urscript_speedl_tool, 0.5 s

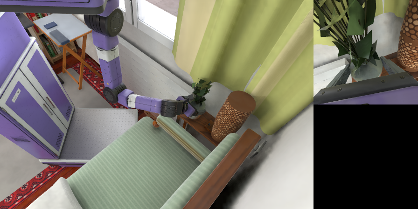R 244 854 600, 66 57 48, 58 0 -81, 98. Camera 1655, 2 82 57, 100 -2 0

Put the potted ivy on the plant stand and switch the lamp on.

speedl(in_tool([-0.015, -0.001, 0.009, 0.00, 0.00, 0.00]), a=5)
rq_move(51)
